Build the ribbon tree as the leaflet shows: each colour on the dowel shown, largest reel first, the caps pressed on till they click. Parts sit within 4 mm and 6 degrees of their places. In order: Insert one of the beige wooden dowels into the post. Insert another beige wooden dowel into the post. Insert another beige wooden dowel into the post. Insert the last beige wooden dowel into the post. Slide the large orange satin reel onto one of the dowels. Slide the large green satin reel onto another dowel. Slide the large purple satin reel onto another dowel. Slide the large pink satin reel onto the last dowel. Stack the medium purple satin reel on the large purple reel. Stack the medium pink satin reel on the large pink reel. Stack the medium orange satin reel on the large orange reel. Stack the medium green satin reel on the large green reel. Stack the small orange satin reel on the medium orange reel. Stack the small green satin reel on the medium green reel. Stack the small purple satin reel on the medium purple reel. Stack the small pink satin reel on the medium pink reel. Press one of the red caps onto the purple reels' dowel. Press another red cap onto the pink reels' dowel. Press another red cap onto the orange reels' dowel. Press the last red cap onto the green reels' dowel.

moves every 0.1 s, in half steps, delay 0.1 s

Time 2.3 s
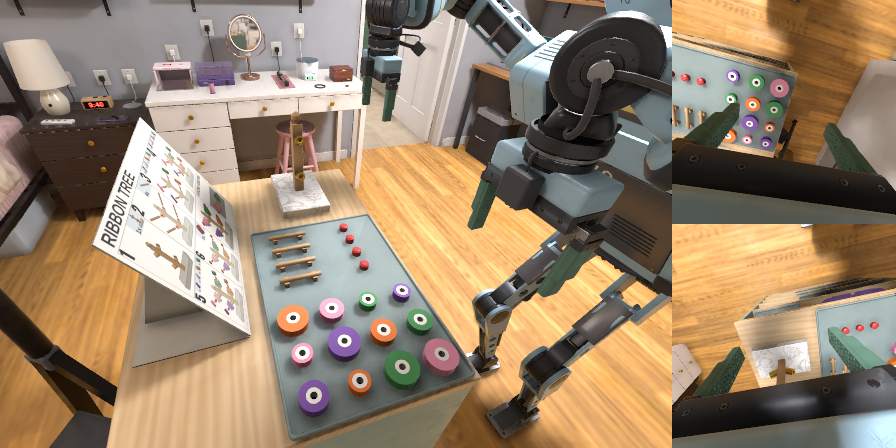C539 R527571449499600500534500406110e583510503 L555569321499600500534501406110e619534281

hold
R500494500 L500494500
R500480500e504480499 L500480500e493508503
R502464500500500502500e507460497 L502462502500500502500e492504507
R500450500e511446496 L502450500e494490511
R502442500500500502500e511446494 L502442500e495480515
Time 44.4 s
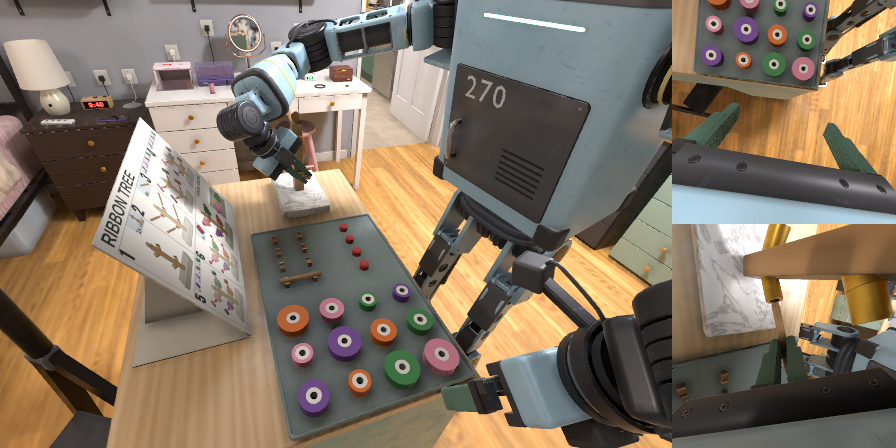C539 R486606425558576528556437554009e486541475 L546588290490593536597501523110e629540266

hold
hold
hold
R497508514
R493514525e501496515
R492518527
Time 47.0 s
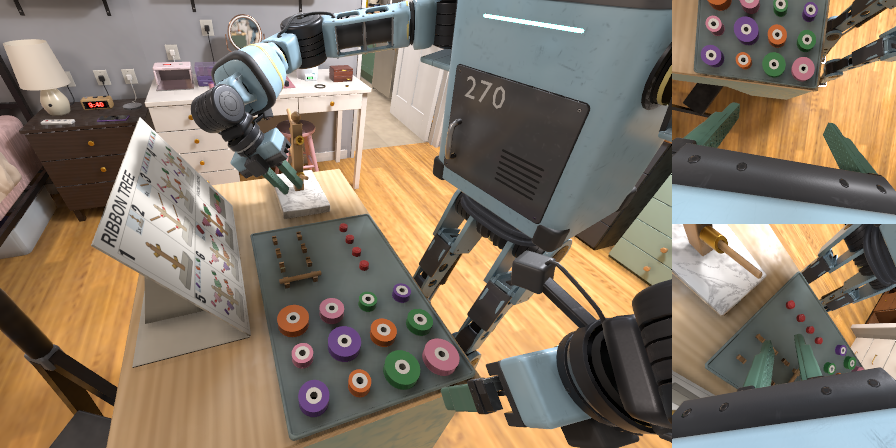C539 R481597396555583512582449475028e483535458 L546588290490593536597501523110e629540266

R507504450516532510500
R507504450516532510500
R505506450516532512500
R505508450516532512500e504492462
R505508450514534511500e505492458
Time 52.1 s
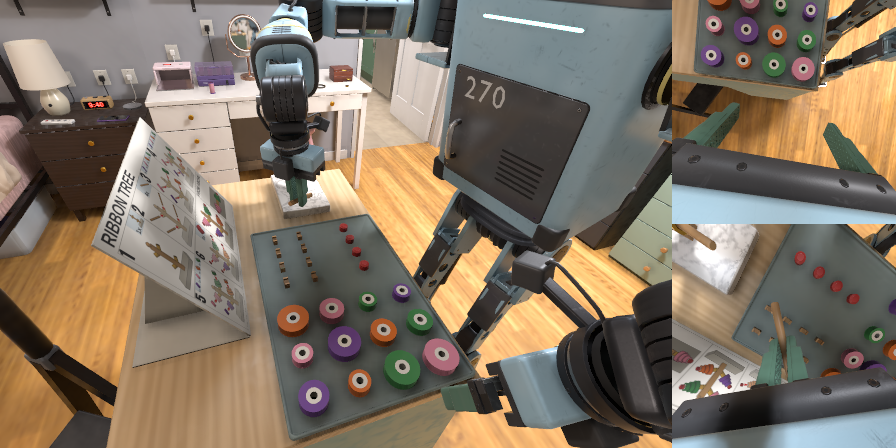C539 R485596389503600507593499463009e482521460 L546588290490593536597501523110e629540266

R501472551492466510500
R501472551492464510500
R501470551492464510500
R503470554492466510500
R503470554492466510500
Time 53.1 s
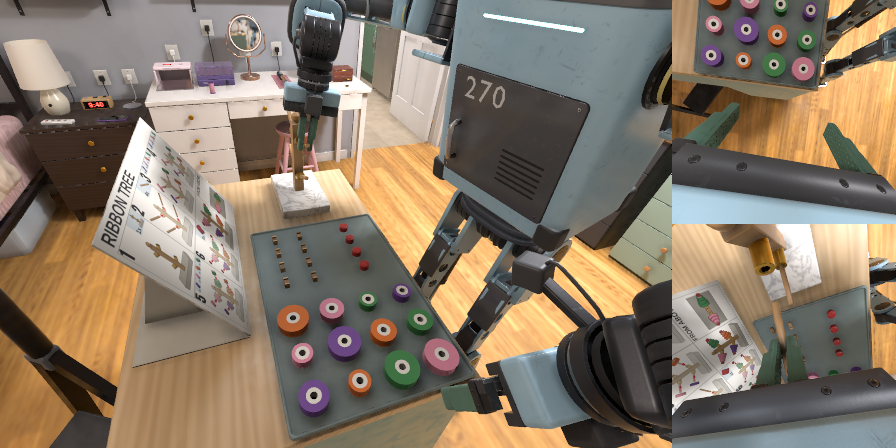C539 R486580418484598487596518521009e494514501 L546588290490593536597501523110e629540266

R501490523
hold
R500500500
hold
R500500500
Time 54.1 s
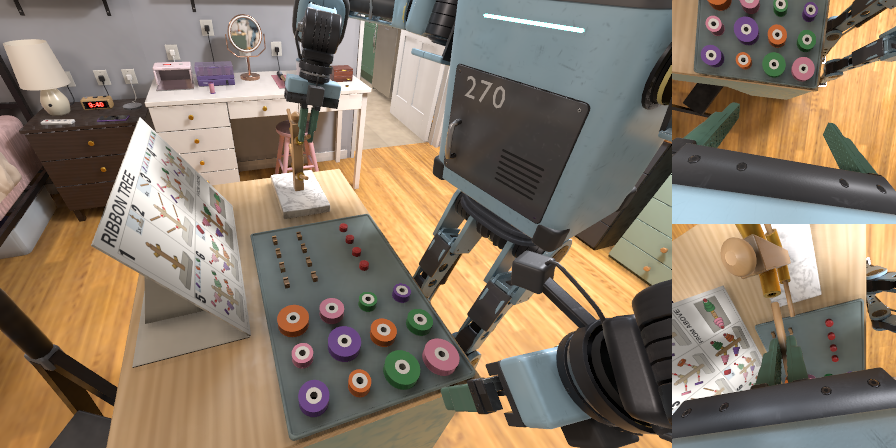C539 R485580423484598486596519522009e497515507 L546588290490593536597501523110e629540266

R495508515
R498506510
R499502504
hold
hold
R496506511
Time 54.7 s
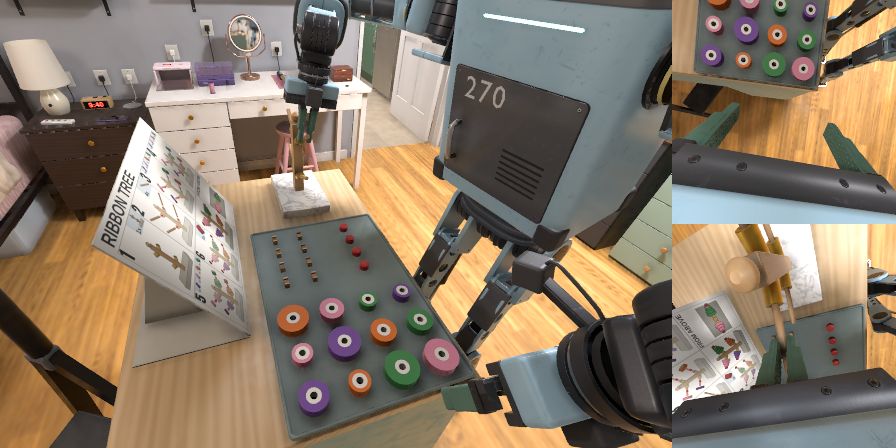C539 R484581425484598486596519522009e498516509 L546588290490593536597501523110e629540266

R493512521
R494512519
R497506512500498500519
hold
hold
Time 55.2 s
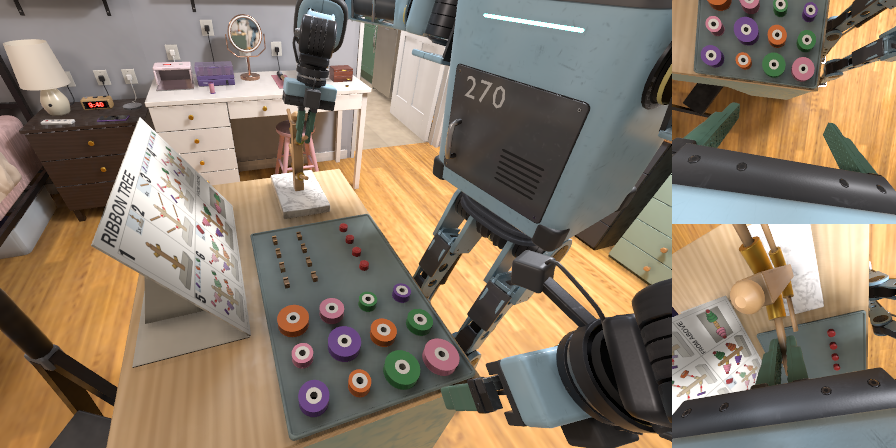C539 R483583429484598486595519523020e501517512 L546588290490593536597501523110e629540266

R500500500
R500496500500502500500
R504474499500504498500
R510450492500508498500
R514438474501520496500
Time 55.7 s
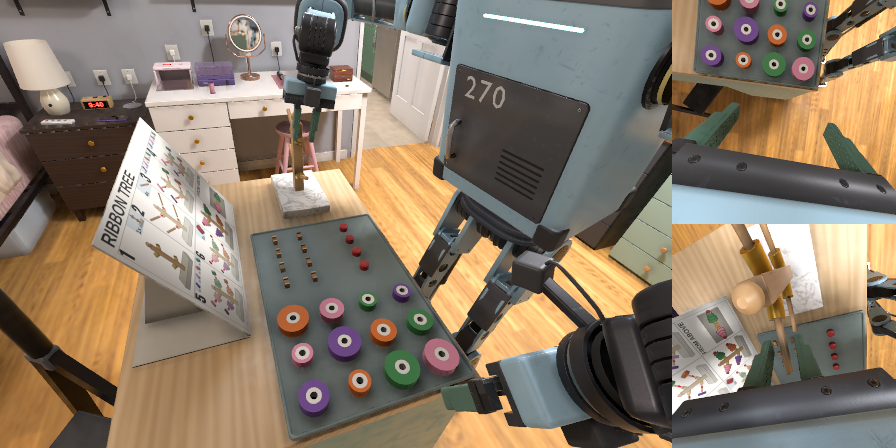C539 R484579428484598487596518521028e501516512 L546588290490593536597501523110e629540266

R516442456501530494500e468462450
R514460444502536492500
R511478439502536492540
R508494436502536490540
R506506434502538490540
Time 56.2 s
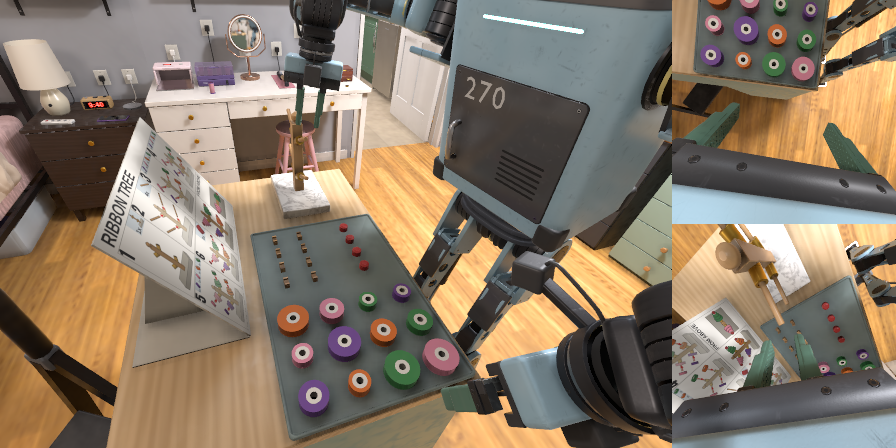C539 R488568415487599492599512492036e491508495 L546588290490593536597501523110e629540266

R504514435502538492529
R504518435502536492500
R503520437502536492500e481498426
R501522437502536492500e485500429
R499522438499536494500e488504432
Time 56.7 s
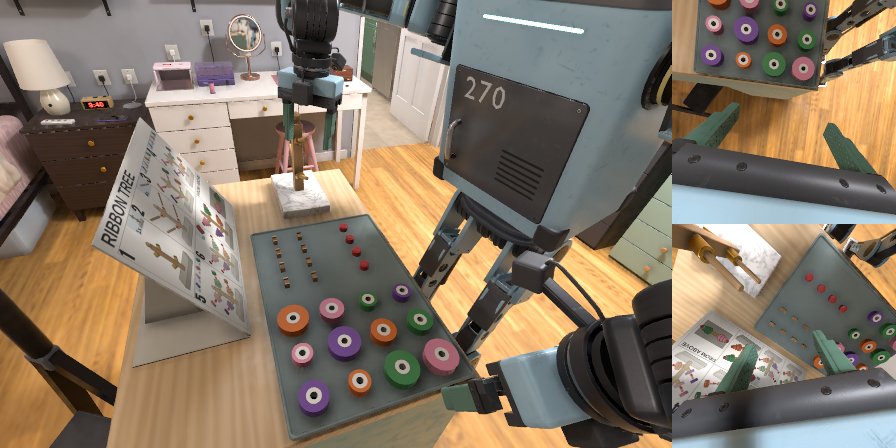C539 R489572398494600497591504459072e484507473 L546588290490593536597501523110e629540266

R499528438502538492500
R499524438502538492500
R499524438500536492500
R497526440500536492500
R497526440502536492500
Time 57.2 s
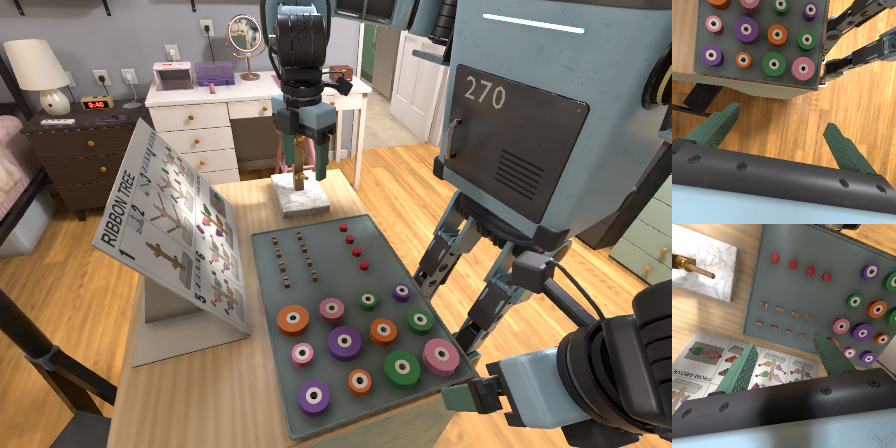C539 R488579381502600499571498430072e482512456 L546588290490593536597501523110e629540266

R499526440502536492500
R499526440501536494500
R497526440501536494500e511516441
R497526440502538492500e513516439
R497528440502538492500
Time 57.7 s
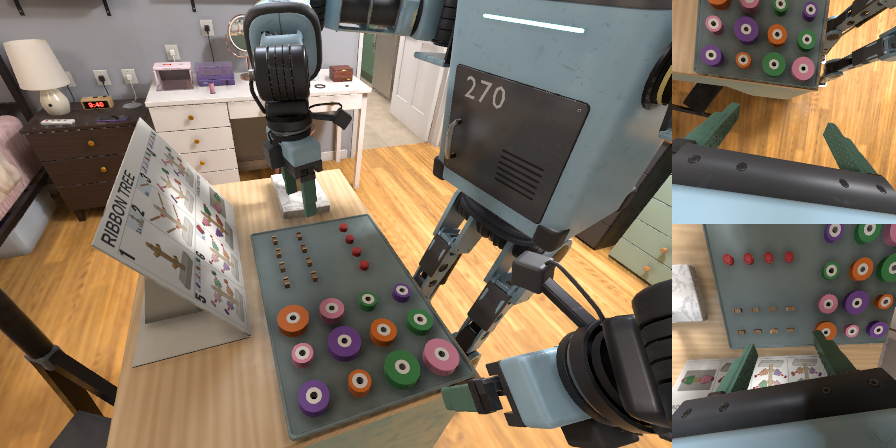C539 R487586365509600500543496410072e485517439 L546588290490593536597501523110e629540266

R496534442502536492500
R496532442501536494500
R496532444501536494500
R497536448502536492500
R496542450502538492500
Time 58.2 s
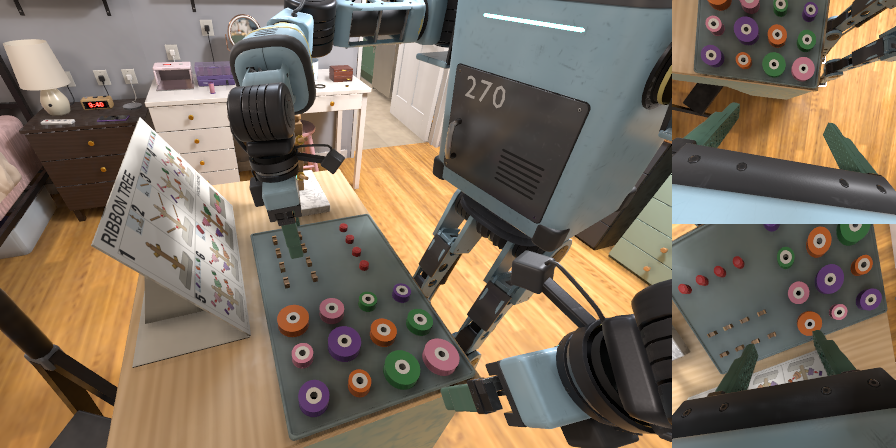C539 R486595349517599497509496400072e490526423 L546588290490593536597501523110e629540266

R498548454501538494500
R499552459501536494500
R497562467501532494500
R498568473501526496500
R499560484500516498500
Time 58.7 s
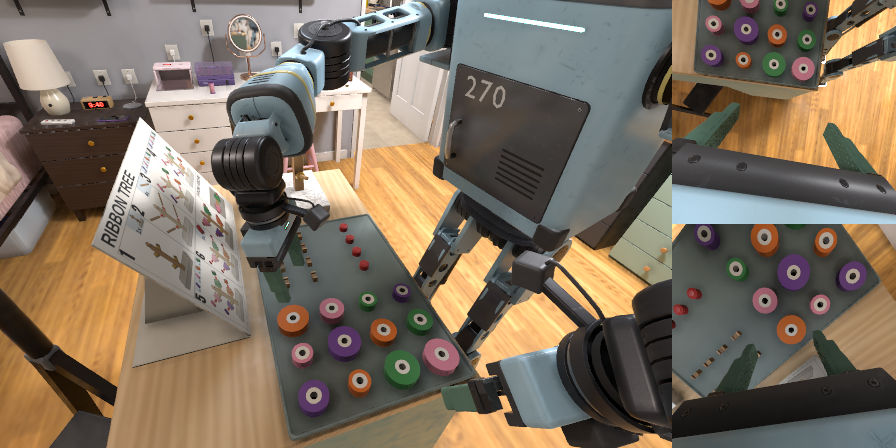C539 R486610338523597493476499403072e499538411 L546588290490593536597501523110e629540266

R499542494
R498520500
R498506500500500500500
R500500500
hold
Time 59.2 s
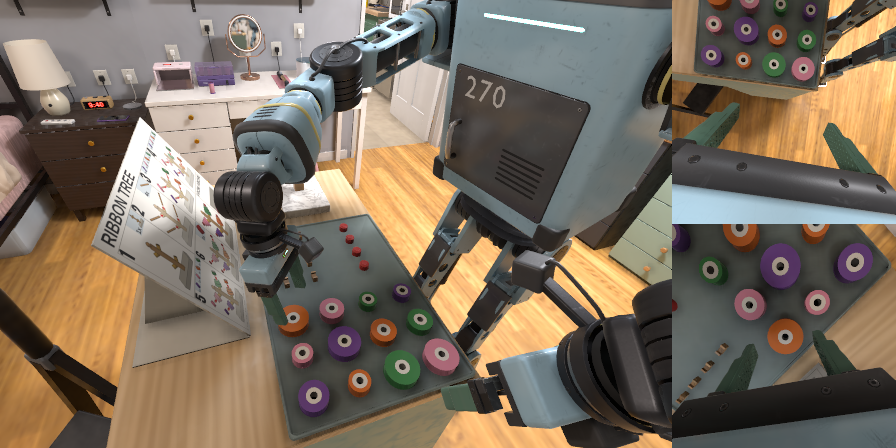C539 R486617336523597492471499404072e502542409 L546588290490593536597501523110e629540266

hold
R502522500
R504544499
R507554497
R502550498
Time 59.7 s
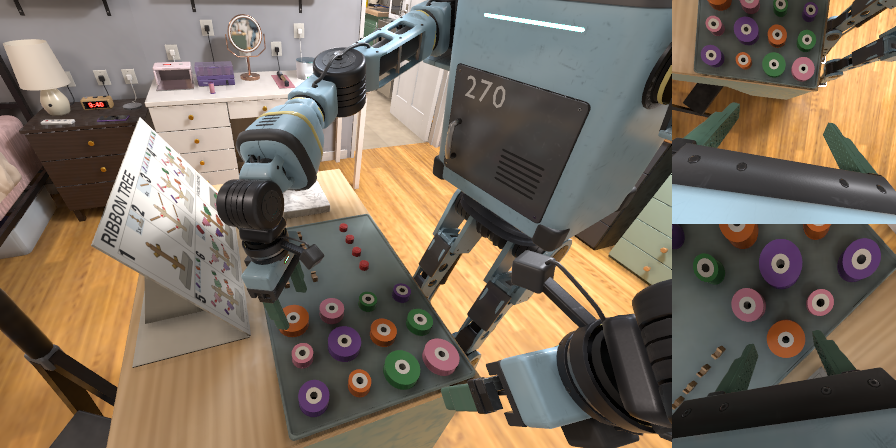C539 R486623336523597492471499404072e506546406 L546588290490593536597501523110e629540266

R502540500
R500524500
R500510500
hold
hold
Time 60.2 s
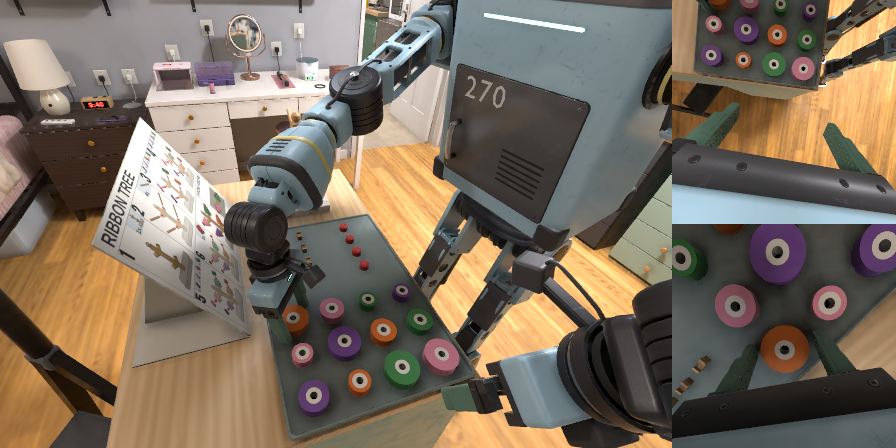C539 R487631336523597492471499404072e511550403 L546588290490593536597501523110e629540266

R498500500500500500460
R498500500500500500460
R502500498500500500460
R502500500500500500460
R500498500500500500490
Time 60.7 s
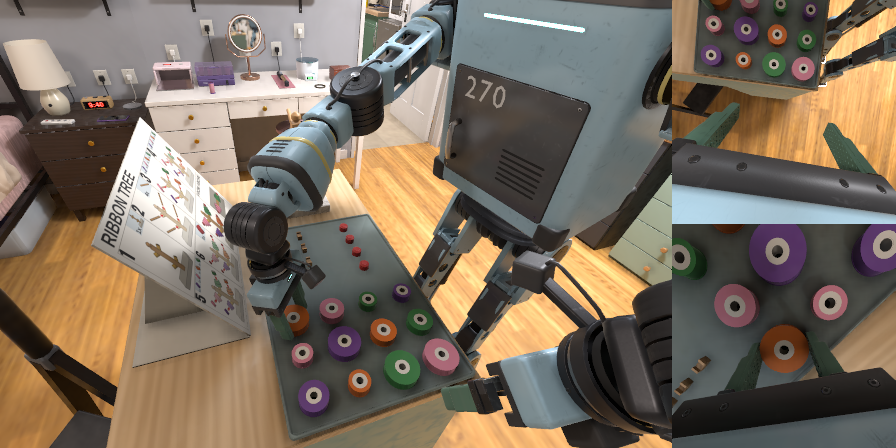C539 R487631336523597492471499404057e511550402 L546588290490593536597501523110e629540266

R496484501500500500490
R494468509500500500490e454472533
R480464535498498500500e426462566
R468468563496496499500e419466589
R458468583488490497500e421470610
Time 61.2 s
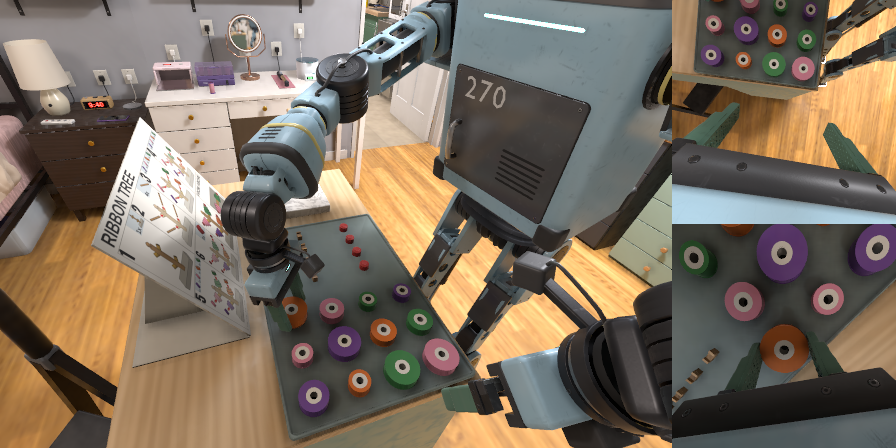C539 R484625341523597492472498404057e498544415 L546588290490593536597501523110e629540266

R456464591484484497500e431474620
R457466595480482496500e445480623
R459472595478480495500e459486622
R459468595477480495500e472488621
R462472598477482495500
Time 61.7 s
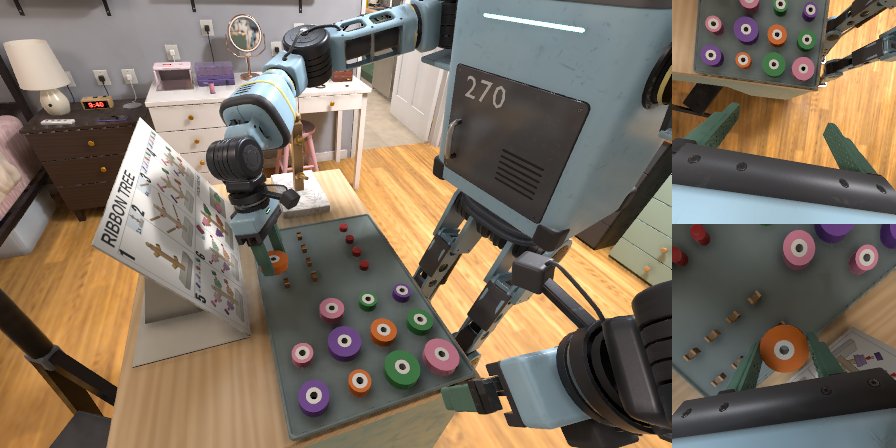C539 R472616366527594479487482403057e484538448 L546588290490593536597501523110e629540266

R466474601477482495500
R470476602476482497500
R472478600474484496500
R474480603472486496500e518500598
R478480604472486496500e521498591
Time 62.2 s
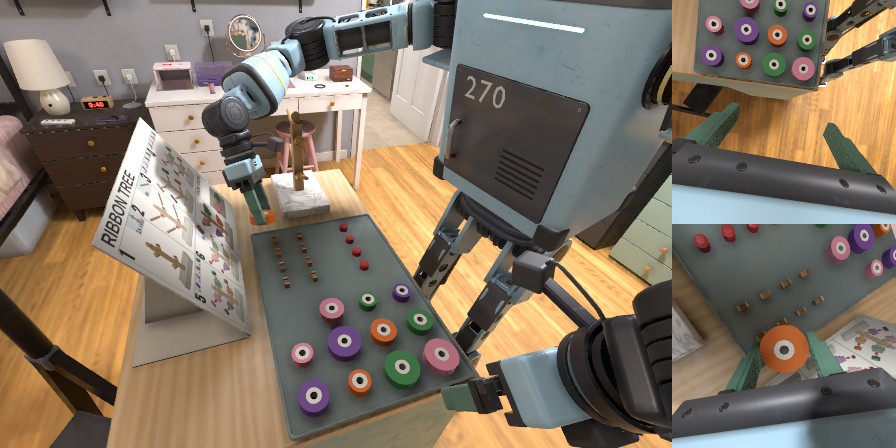C539 R464609393534586462502460409057e486539478 L546588290490593536597501523110e629540266

R480480604472486496500
R484486605472486496500
R485484605470486498500
R489484606467486499500
R491486607467488499500
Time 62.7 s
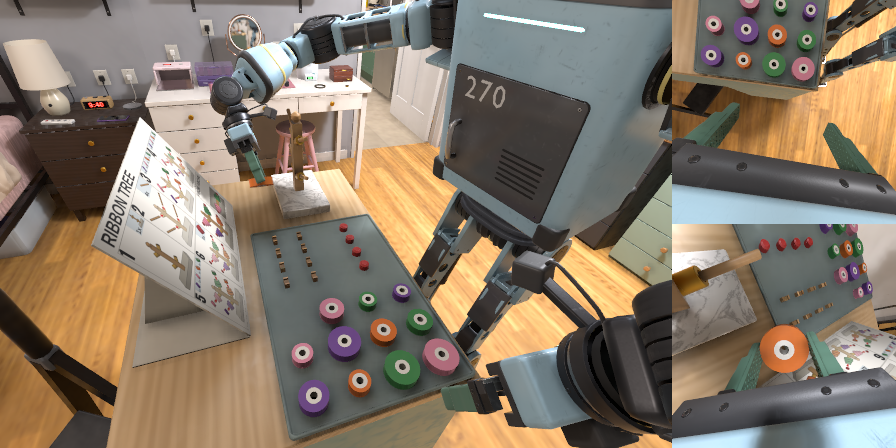C539 R459604422541573446511436424057e495540499 L546588290490593536597501523110e629540266

R496488605467490499500
R500490606467490499500e523502536
R502490607465490501500e519504527
R503492607465490501500e515510516
R506494604471492502500
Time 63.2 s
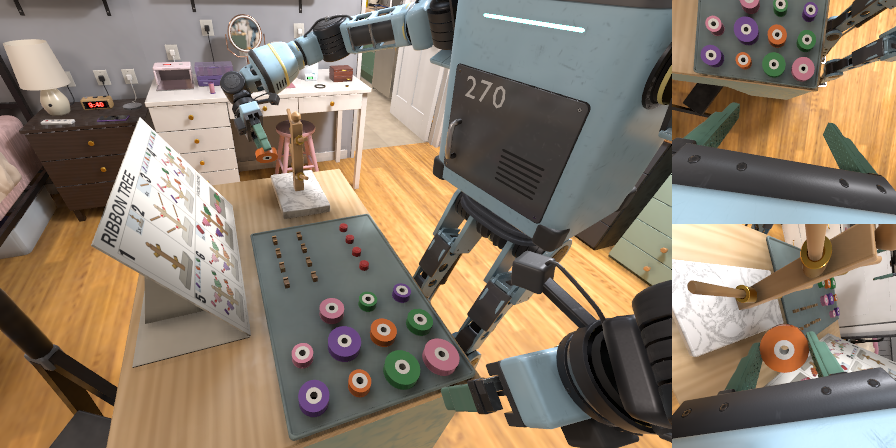C539 R458601451547553430518416449057e501542508 L546588290490593536597501523110e629540266

R508496594479494502500
R509498572489496502500
R508500549496498499500
R505502526
hold
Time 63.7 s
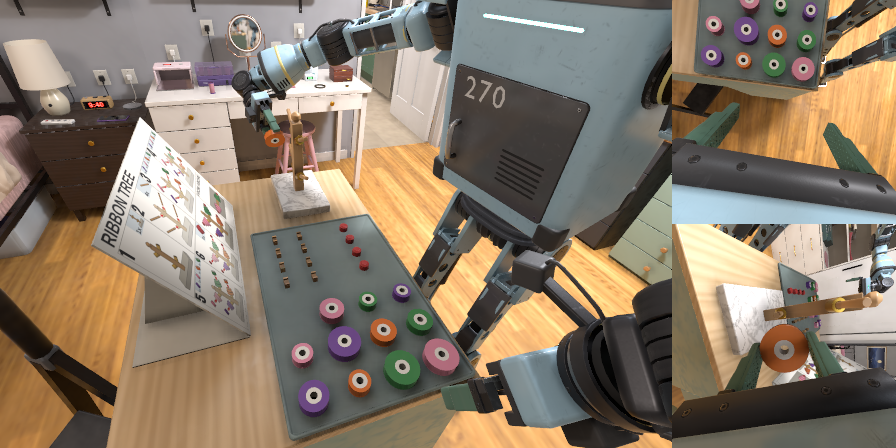C539 R460600471550543425520410461057e503544509 L546588290490593536597501523110e629540266

hold
hold
R516502501
R532504503
R540506505
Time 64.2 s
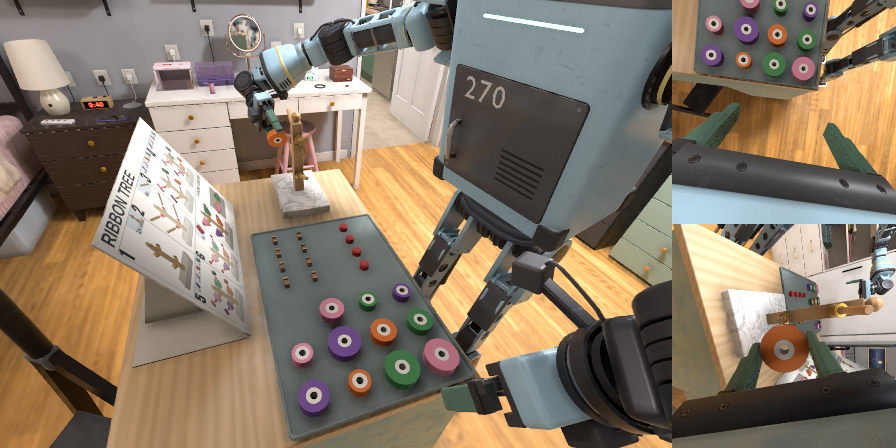C539 R463601471550544425520410461057e505542513 L546588290490593536597501523110e629540266

R538508502498500500500
R527506498
R515506495
R508506491
R504506489
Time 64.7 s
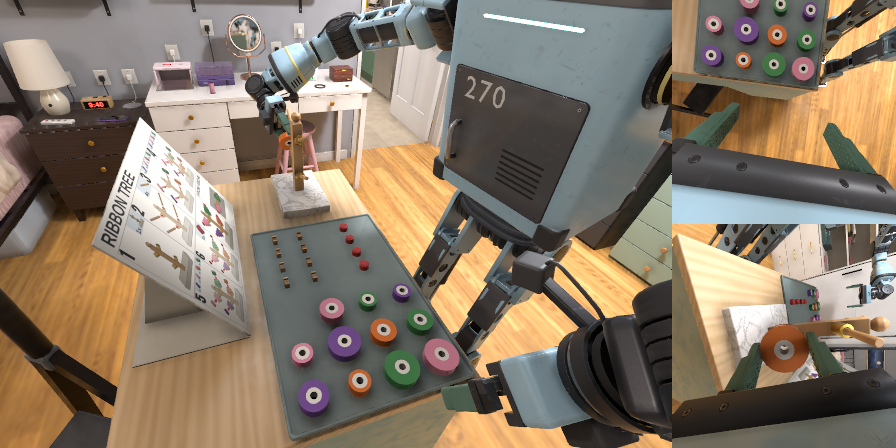C539 R470603471550543425520410462057e509540517 L546588290490593536597501523110e629540266

R504506489
R504506489
hold
hold
hold
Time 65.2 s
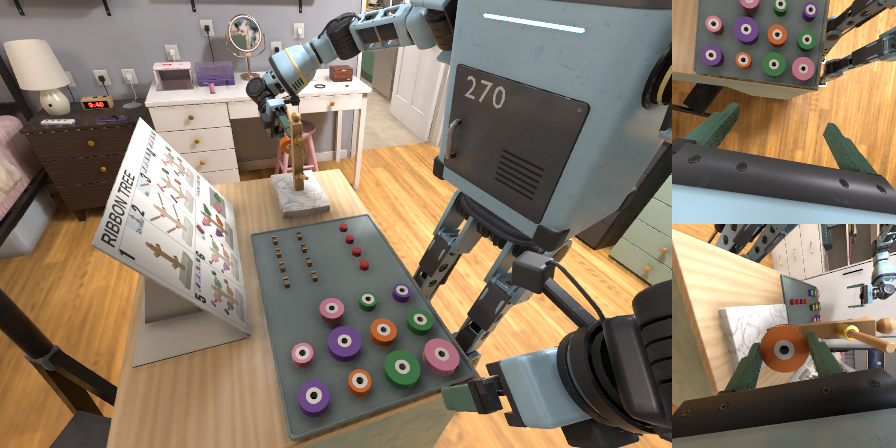C539 R471604468550543425520410462057e509541517 L546588290490593536597501523110e629540266

R505508485
R511516470
R513520458
R514520456
R513520460
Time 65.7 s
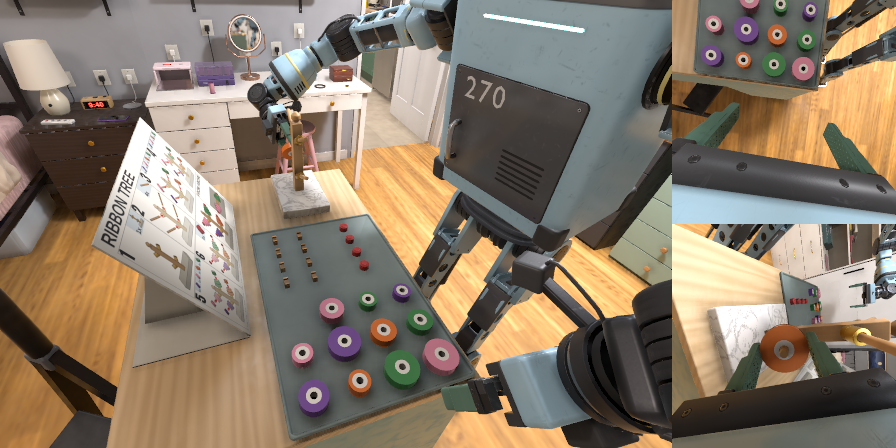C539 R473608460550543425520410462057e509542517 L546588290490593536597501523110e629540266

R511518468
R507512479e495498495
R503506488500500500515
hold
hold
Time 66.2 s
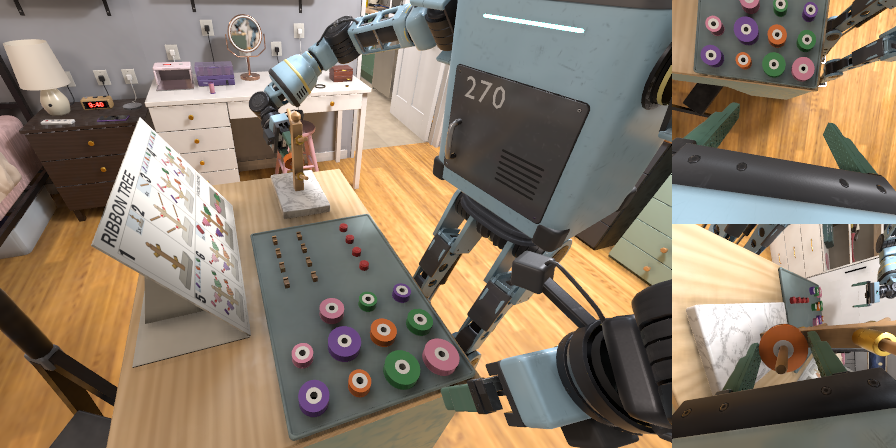C539 R475611455550543425520410462072e508543516 L546588290490593536597501523110e629540266

hold
R499498504
R488486518502500500500
R473472529504502499500
R455460519507504495500
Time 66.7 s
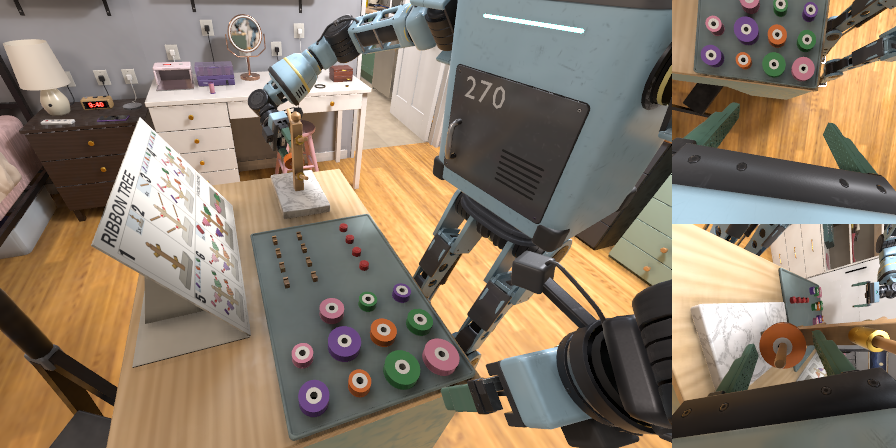C539 R472608459550544425519410460072e508542516 L546588290490593536597501523110e629540266

R446458496511506494500
R445462460518508492500
R454468427525510489500
R473478406527512487500
R491486398529514488500
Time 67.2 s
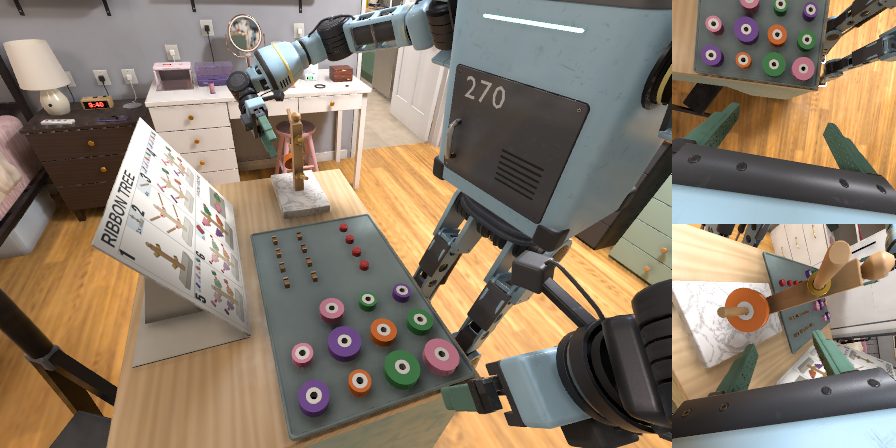C539 R460598446548553430508418443072e501540509 L546588290490593536597501523110e629540266

R508496395529514488500e479488475
R521500394527516489500e479488473
R531506396527516489500
R536508399529516490500
R543514403529516490500
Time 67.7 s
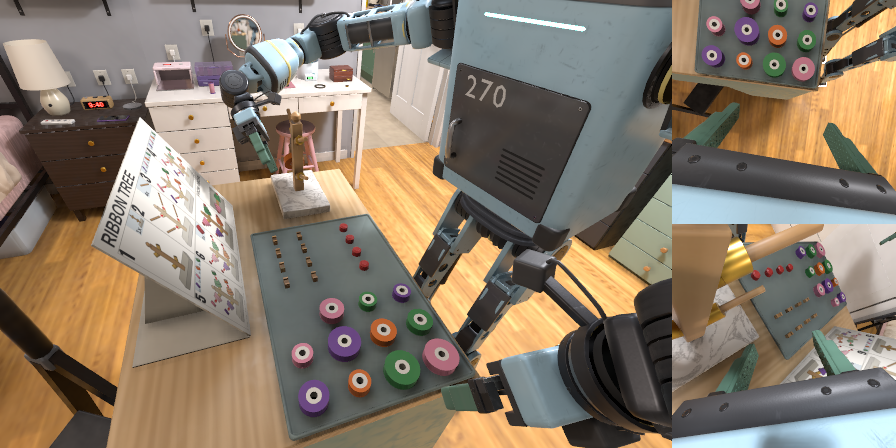C539 R466599418545566439491436424072e495539501 L546588290490593536597501523110e629540267

R545510403526518491500
R549512406526518491500e474492451
R552514409529518490500
R554514409528520492500
R556516410526520491500
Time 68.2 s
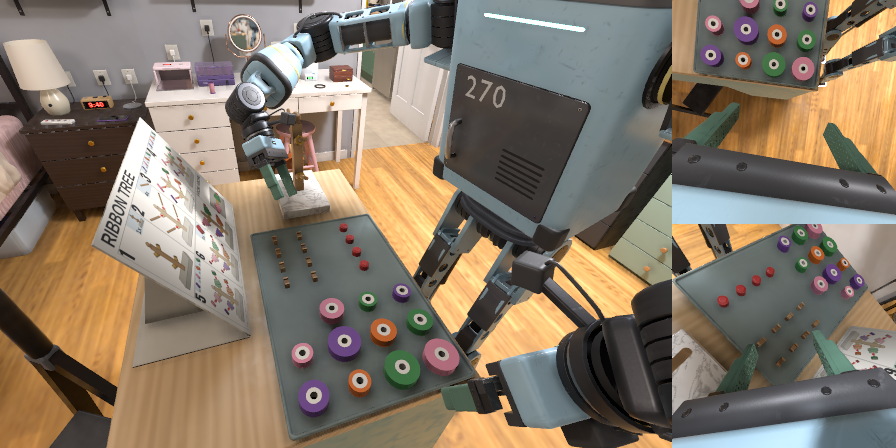C539 R480602392542576451472459413072e488538486 L546588290490593536597501523110e629540266

R558516412526520491500e476494419
R558516410526520491500e479490409
R560516413526522491500e484490404
R562518413526522491500e490494402
R562516413524522493500e498496397
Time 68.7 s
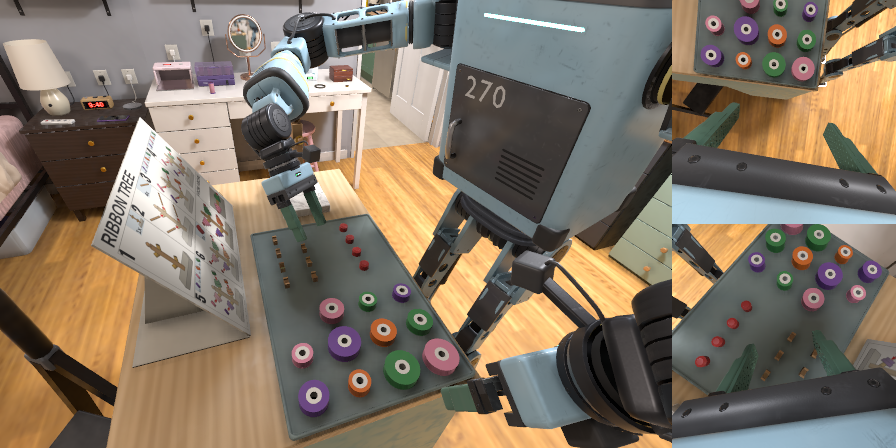C539 R496607368541583462453484413072e483536461 L546588290490593536597501523110e629540266

R561516415524522493500e506498395
R562514413518518494500e514500397
R564518413511512496500e521506400
R564518412506506499500e527514405
R562516411e534516409
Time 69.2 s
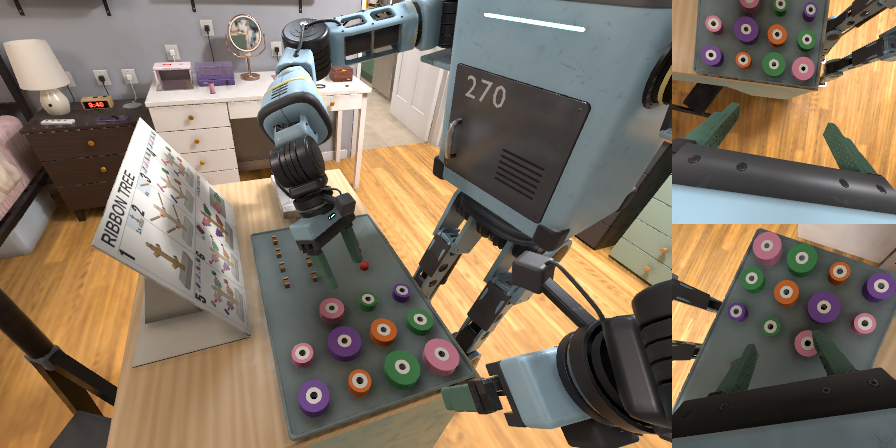C539 R513611344540586470441499419072e488537433 L546588290490593536597501523110e629540266

R562516411e539518412
R560514411e547518414
R559516415e555520418
R552512419e559518425
R541510435e552514440
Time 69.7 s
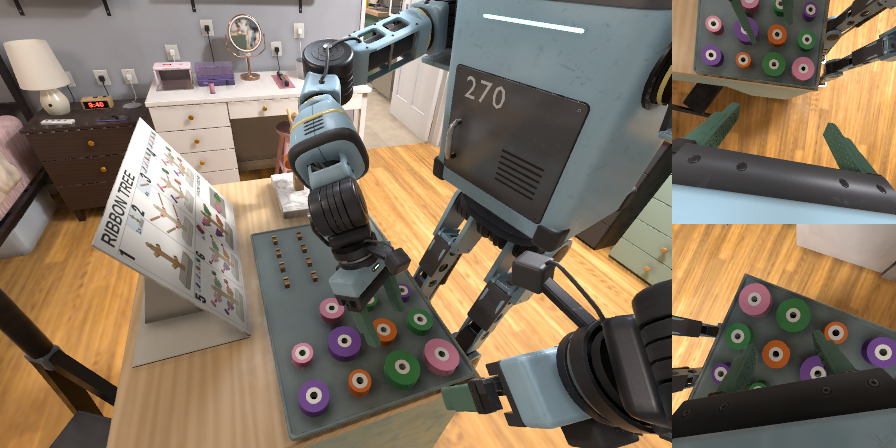C539 R529615321540586470441499419072e501543410 L546588290490593536597501523110e629540266

R528508455
R511504478
R504500493
R500500500
hold
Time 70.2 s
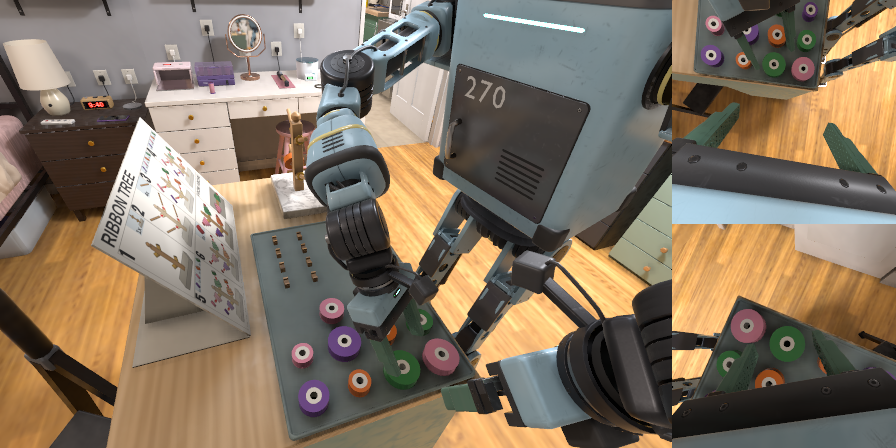C539 R533616315540586470441499419072e507544404 L546588290490593536597501523110e629540266

hold
hold
R502522498
R505544497
R507552495
R503548495
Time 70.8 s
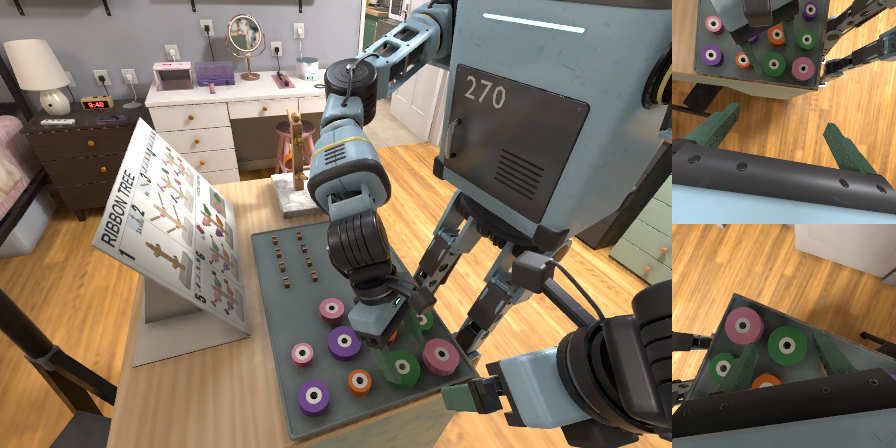C539 R534624314540586470441499419072e510549403 L546588290490593536597501523110e629540266

R502538498
R500524500
R500510500
R500504500
hold
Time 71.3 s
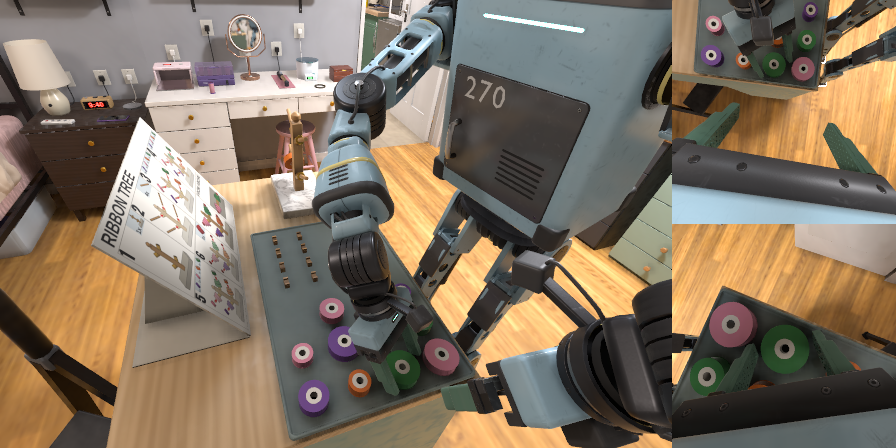C539 R534630314540586470441499419072e513553402 L546588290490593536597501523110e629540266

R500500500500500500460
R500500500500500498460
R500500500500500500460
R500500500500500500460
R500496500500500500490
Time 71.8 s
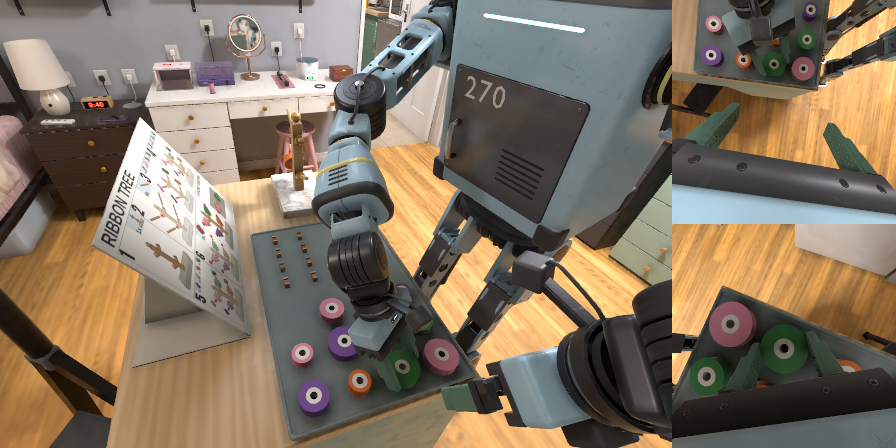C539 R534630314541586470441499419057e513553402 L546588290490593536597501523110e629540266

R500480502500500500490
R494462507500500500490e471468510
R484452527498498502500
R473450551497494505500
R461450569494488511500
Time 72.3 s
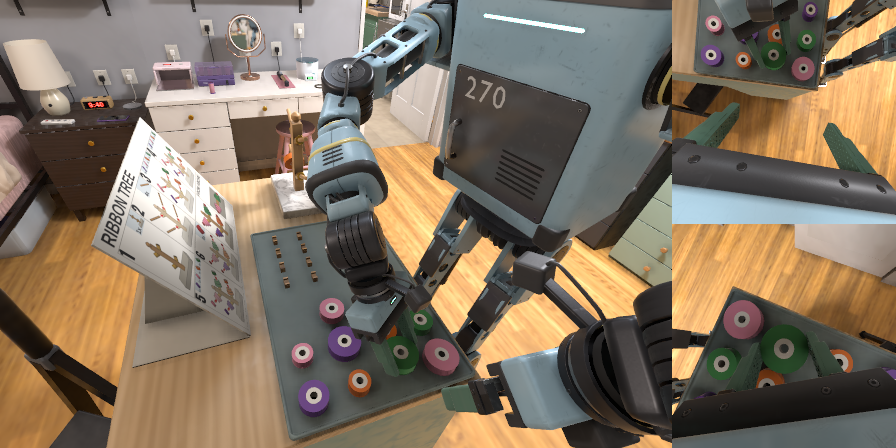C539 R531620320539587469443497418057e503545409 L546588290490593536597501523110e629540266

R452452580492482517500
R447456583491478521500e440442577
R448460581489474522500e451444577
R446462580489472522500e458450579
R445464582489472522500e463458584
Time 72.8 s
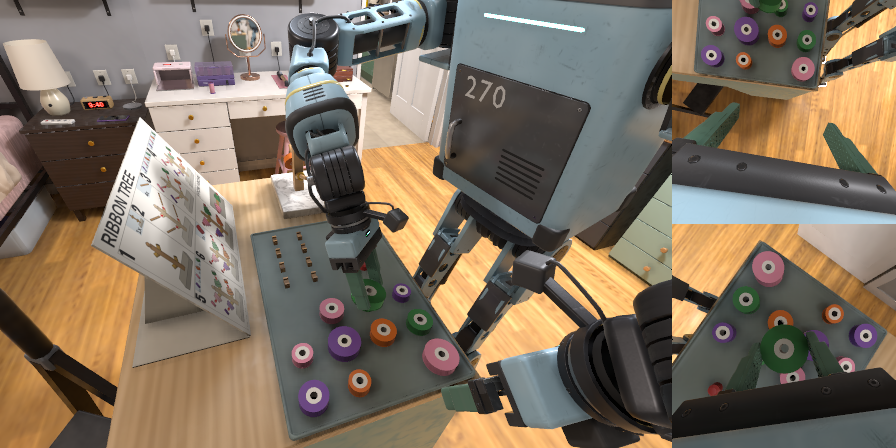C539 R517608341528590467463479410057e488530430 L546588290490593536597501523110e629540266

R443464582489470520500e469462587
R443462582489470520500e476466591
R442462582490470518500e483472597
R442462582488468516500e489476598
R443464584489468514500
